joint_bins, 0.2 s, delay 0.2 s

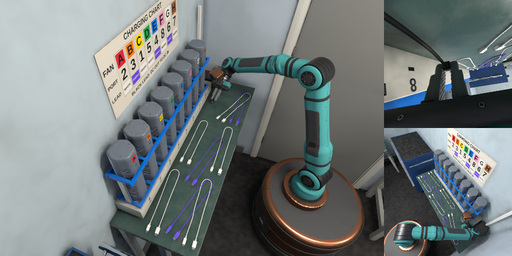R joints 22 18 101 50 87 -124, 751 -92 827, 4 81 -59, -100 5 0, 11. Camera 308 947 1833, 33 -57 -75, -87 -50 0

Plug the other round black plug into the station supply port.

131 118 141 142 99 145 0
